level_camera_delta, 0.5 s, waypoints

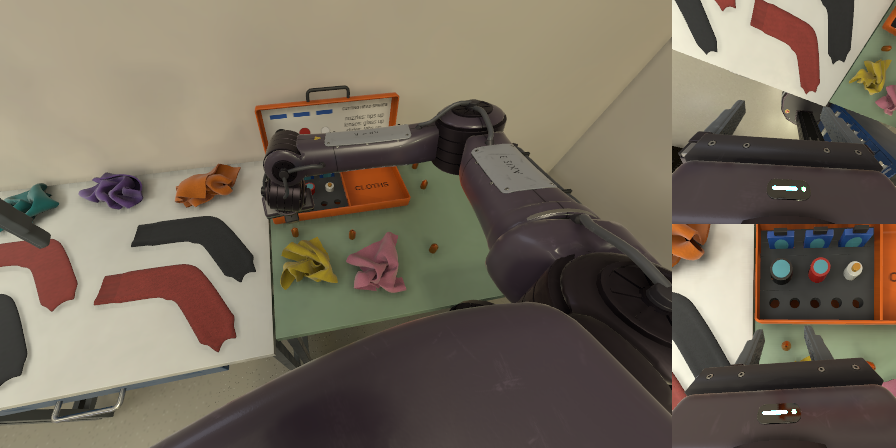R -122 543 432, -14 86 48, 96 0 27, 57. L -414 263 141, 1 100 0, 89 -1 45, 110. Base. Head -26 54. Camera 639, 0 81 58, 100 0 0

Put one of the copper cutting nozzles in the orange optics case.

R504522482500499499491 L499500501 B500500500
